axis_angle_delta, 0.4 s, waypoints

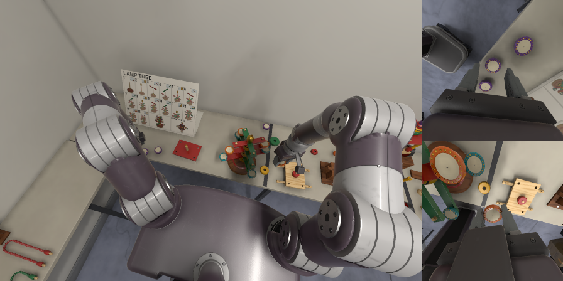R 376 -198 157, 1 -1 -100, 46 -89 1, 39. L 322 471 57, 0 -1 -100, 86 51 0, 56. Base. Camera 7 19 860, 49 13 -86, 25 -97 0

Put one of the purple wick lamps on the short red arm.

right position: -5.5 7.5 2.9; rotation: 0.58 0.44 -0.69 1.1; gripper: 2.9
left position: 0.0 0.0 0.0; rotation: 0.62 -0.29 -0.73 0.2
base: 0.0 0.0 0.0
